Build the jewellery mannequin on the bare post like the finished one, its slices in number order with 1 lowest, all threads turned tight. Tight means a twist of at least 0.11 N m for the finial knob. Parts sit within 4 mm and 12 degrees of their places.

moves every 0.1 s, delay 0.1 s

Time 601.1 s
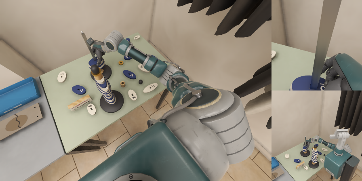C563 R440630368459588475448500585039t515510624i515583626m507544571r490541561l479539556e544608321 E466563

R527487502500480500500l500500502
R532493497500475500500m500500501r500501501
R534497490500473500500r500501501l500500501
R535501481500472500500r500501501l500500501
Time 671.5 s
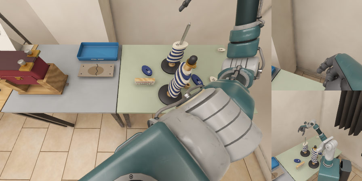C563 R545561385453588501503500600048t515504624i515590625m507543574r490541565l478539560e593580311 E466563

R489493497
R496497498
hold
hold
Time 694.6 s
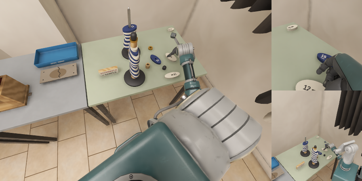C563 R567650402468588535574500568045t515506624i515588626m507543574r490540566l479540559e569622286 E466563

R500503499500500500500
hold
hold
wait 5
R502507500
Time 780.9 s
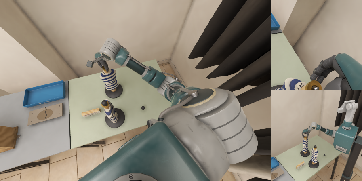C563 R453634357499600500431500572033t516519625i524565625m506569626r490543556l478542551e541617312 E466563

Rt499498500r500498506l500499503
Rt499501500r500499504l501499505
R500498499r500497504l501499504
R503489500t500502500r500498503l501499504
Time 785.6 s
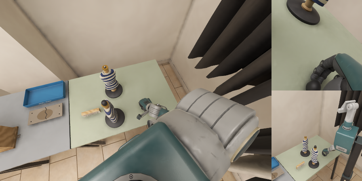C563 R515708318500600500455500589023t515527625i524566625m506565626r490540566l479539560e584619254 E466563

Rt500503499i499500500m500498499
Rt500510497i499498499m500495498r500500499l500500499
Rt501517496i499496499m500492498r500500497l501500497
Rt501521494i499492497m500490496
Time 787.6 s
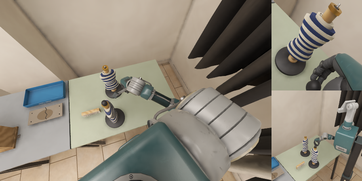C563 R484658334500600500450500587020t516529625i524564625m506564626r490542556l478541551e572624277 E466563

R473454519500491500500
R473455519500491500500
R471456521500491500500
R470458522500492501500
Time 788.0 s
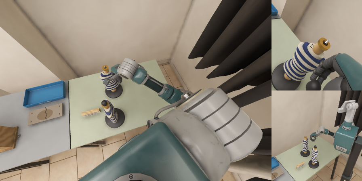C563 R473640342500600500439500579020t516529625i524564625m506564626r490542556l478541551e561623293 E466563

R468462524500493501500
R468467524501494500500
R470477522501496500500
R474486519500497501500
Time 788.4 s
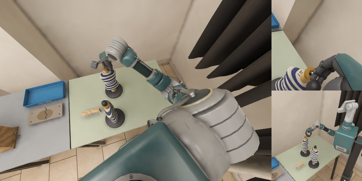C563 R460626352500600500432500573020t516529625i524564625m506564626r490542556l478541551e546619308 E466563

R482499513500498501500
R490506507
R497507501
R499503499
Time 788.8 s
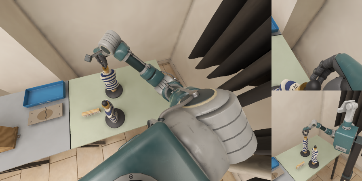C563 R454626357499600500430500572020t516529625i524564625m506564626r490542556l478541551e539617312 E466563

hold
hold
Rt500518494r500501499l500501500
hold
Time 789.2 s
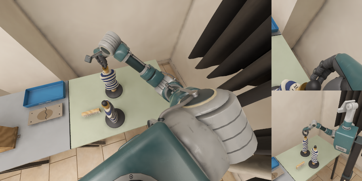C563 R454627357499600500430500572020t516529625i524564625m506564626r490542556l478541551e539617312 E466563

R500499497
hold
hold
R500499498
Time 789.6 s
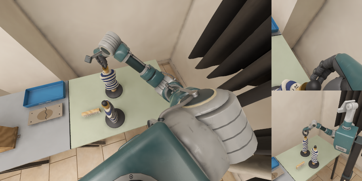C563 R454626357499600500430500572020t515529624i524564625m506564626r490543556l478542551e539617312 E466563

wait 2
R500499499
R501500500500500499500
R501502500
R501504499
R500505498
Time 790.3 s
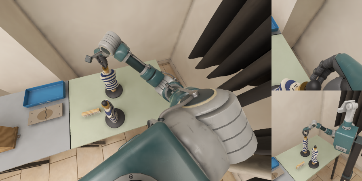C563 R454627357500600500430500572020t515529624i524564625m506564626r490543556l478542551e539617312 E466563

R500505498
R500506499
R500506499
R500504498
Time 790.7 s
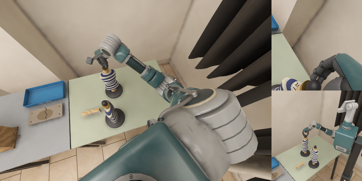C563 R454629357500600500430500572020t515529624i524564625m506564626r490543556l478542551e539617311 E466563

hold
hold
R500500499500500500500
hold
R500500499
hold
R500499498
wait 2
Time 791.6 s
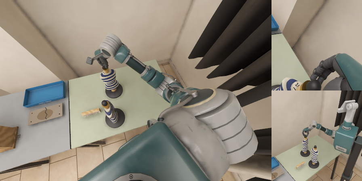C563 R454629357500600500430500572020t515529624i524564625m506564626r490543556l478542551e540617311 E466563

hold
R500502498500509500500t500513497i499494499m500493498
R499504498500520500500t500504499i500498499m500498499
R499504498500534499500t500499500i500501500m500501500
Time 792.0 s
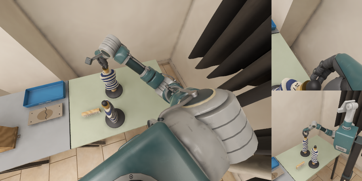C563 R454629357499600500436500577020t515529624i524564625m506564626r490543556l478542551e539618311 E466563

R499504498500542499500t501500500i500500499m500499500
R498502498500540499500t501501500i500499500m500499500
R499499498500528500500t501500500i499500500m500501500
R500499498500505500500t501496500i500505501m500505500
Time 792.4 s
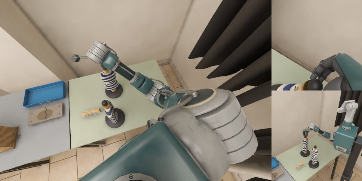C563 R454630357500600500486500599023t515527625i525565625m506565626r490543556l478542551e526622305 E466563

R500499499500481500500t501495499i500505500m500506499
R501500499500459500500i500503500m500504500
R501500499501445500500t500499500m500502500r500498504l500498503
R500499499501438500500r500499503l500499503
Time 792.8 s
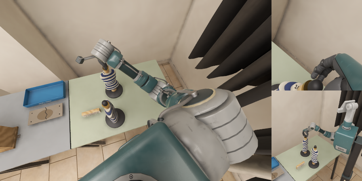C563 R455631357501600499452501587032t516523624i524569625m506570626r490543556l478542551e532621307 E466563

R499498499500436501500r500498507l501498506
R499498499500436501500i500501500m500499499r500499504l501499503
R499498499500436501500l501498503
R499498498500436501500r500500502l501499503
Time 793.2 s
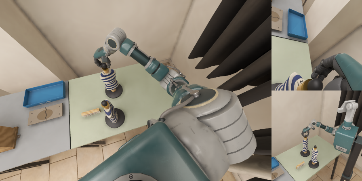C563 R454631357501600501402501517032t516523624i524570625m506570625r490541562l478540556e544612317 E466563

R499498498500439501500t499503500i499497500m500498500r500500504l500500503e473476524
R499498498500449501500t499505500i499495500m500496500
R499498498499464501500t500505500
R500499498499491501500t500502500i500499500m500499500
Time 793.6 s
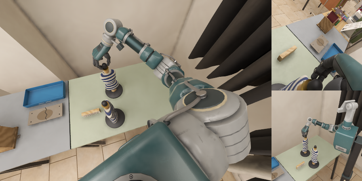C563 R454631357500600501418500443025t515526624i523566625m506567625r490540566l478539559e536602326 E466563

R500499498500518500500t501508498i500497499m500497499r500500499l501500499
R501500498500541499500t501515496i500495498m500495498r500500497l501500497
R500499498500555500500t501508498i500497499m500497499
R500499498500562500500t501508498i499496499m500496499r500500497e524523476
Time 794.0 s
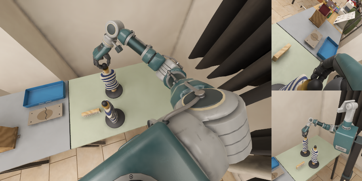C563 R454631357501600500404501471021t514530624i524565625m506565624r490541564l479539558e539604324 E466563

R499499498500564500500t502509498i499494499m500495499r500500497l501500498
R498499498500564500500t502511497i499493498m500494498l501500498
R498499498501564500500t503512497i499492498m500493498r500500497l500500498e480525476
R499500498501564500500t503513496r500500497l500500498
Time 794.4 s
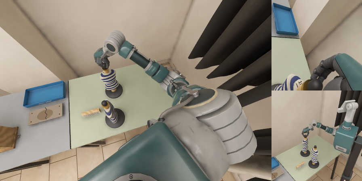C563 R454631357501600500423501564020t514530624i524565625m506565625r490540561l479539555e542615313 E466563

R499499498500562500500t503515496l500500498
R499499498500552500500t502513496r500501497l500501498
R499499499501538499500
R499499499501521499500t503511497i499494499m500495498l500501499
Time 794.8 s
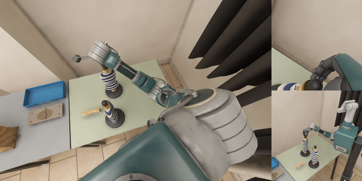C563 R455631357499600500480500598020t514530624i524564625m506564625r491541558l479540552e530621307 E466563

Rt503510498i499495499r499501499l500501499
Rt503509498i499496499m500497499
Rt503507498i499497499r499501499l500501499
Rt502505499i499498500m500499500
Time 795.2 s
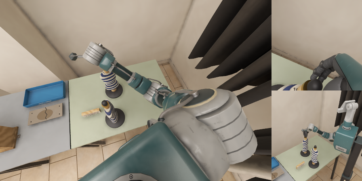C563 R454631357500600500492500600021t515529624i524564625m506564625r490542556l478541551e525621306 E466563

R499499498500501500500t500502500i500499500
R499499498500499500500t499500500i501500500m500501500r500500501l500499501
R499500498500488500500t500499500i500501500
R500500498500474500500t500498500i500502500m500502500
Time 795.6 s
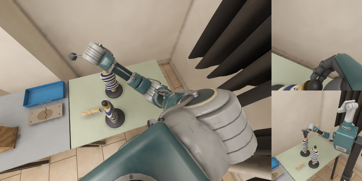C563 R454630357500600500491500600023t514527624i524565625m506565625r490542557l478541551e525621306 E466563

R501500499500457500500t501498500i500503500m500502500
R501499499500445500500t500497500i500503500m500503500
R501499499500438500500m500502500
R500499499500437500500r500499501l501500501
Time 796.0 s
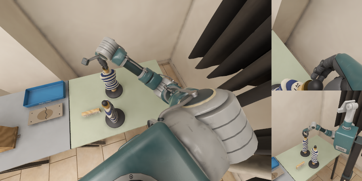C563 R454631357501600500434501575028t515525624i524568625m506568625r490542557l478541552e537618310 E466563

R500499499500437501500i500501500m500501500r501498503l501498503
R499498499500437501500r500499506l501499505
R499498499500437501500
R499498499500438501500t501503500i500497500m500497500r500500506l500500505
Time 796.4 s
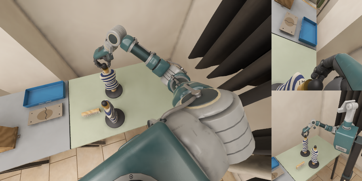C563 R454631357501600501400501496030t514524624i524569625m506569625r490540561l479539556e545608320 E466563

R500499498500448501500t501505500i500495500m500495500
R500498498500464501500
R500499498500491500500t500505499i499497499m500498499l501500500
R500499498500518500500t501511497i499496498m500497498r500500497l501500498
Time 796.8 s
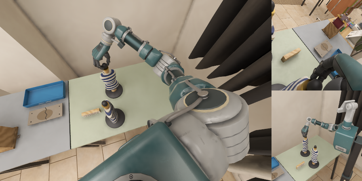C563 R454630357499600501421500439023t515527625i524565625m506565625r490540566l479539560e535600328 E466563

R501500498500542500500t501515496i499494498m500496498e525518484
R501499498500556500500t502515496m500496499l501500497
R500499497500562500500t503515495i499492498m500494498r500500497
R499499497500563500500t504514496l501500497e512523477
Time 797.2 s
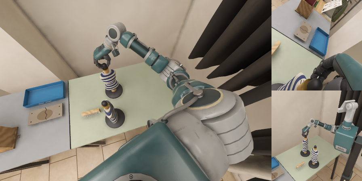C563 R454631357501600501400501492019t514530624i524565625m506564624r490540563l479539557e543605323 E466563

R498499497500564501500i498491498m500493498r500500497
R498499497500564501500t504512497r500500497l500500498
R498500498500564500500t504511497i499492498m500494498l500500498
R498500498500562500500t503510498i499494499m500496499r500501497l500500498
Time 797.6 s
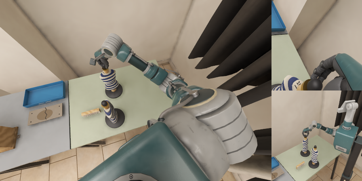C563 R454631357500600500431500572019t514530624i524565625m506564624r491540560l479539554e543614314 E466563

R499499498500553500500t503509498i499495499m500497499l500501498
R499499498501537500500t502506498i499497499m500498499
R499499498501510499500t501502499i500499499m500499499r500500501l500500501
R499499498501483499500t501500500i501500500m500500499
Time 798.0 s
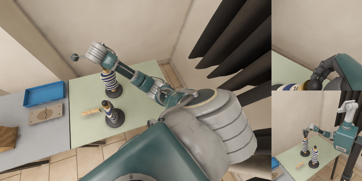C563 R455631357500600500485500599021t514529624i524565625m506564624r491541558l479540552e528620308 E466563

R499500499500459500500t501499500i500501500m500501500r500499501
R500499499500445500500t500499500i500502500m500502500
R500499498500438500500t500498500i500503500m500502500
R499499498501436500500t500497500i500503500m500503500
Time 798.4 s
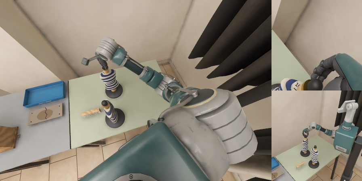C563 R454631357501600500434501575024t515527624i524567625m506566624r491540559l479540553e538617312 E466563

R499498499500437501500i500502500m500502500
R500498500500437501500r500500501
R500499500500437501500r500500503l500500502e483477523
R499499499500438501500t500503500i500498500m500499501r499501507l500500506
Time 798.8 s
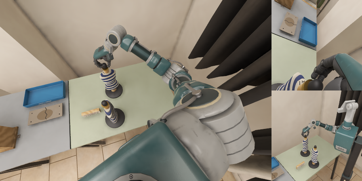C563 R454631357501600501400501496029t515525624i524569625m506568624r491540559l479540553e546607321 E466563

R498498498500448501500t500504500i500495500m500497501
R499498498500464500500t500504500l500500504
R501499498500492500500i499499500m500499500r500500501
R501499498500518500500t501508498i499498499m500498499r500500499l500500499
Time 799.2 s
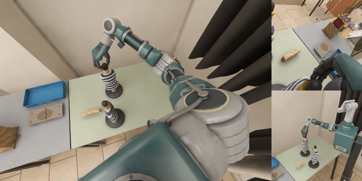C563 R454631357500600500422500437024t515527624i524565625m506566625r490541566l479539559e536599328 E466563

R501500498500541500500t501516495i499495498m500495497r500500497l501500497
R500500498500555500500t502518495i499492498m500493497
R500499498500561500500t503518495i499491498m500492498r500500497l501501497e525521479
R499499498500562500500i499490498r500500497
